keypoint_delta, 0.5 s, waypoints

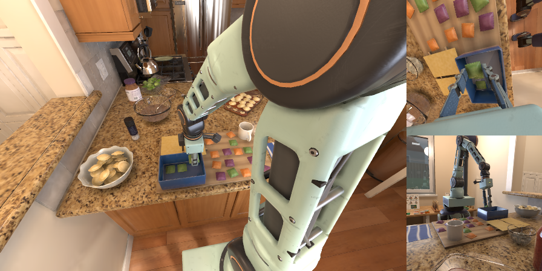R -41 517 418, -4 97 23, 15 23 -96, 42. Base. Camera 1554, 0 68 73, 100 0 0

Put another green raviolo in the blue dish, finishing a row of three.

R499526506501501494500498503 B500500500
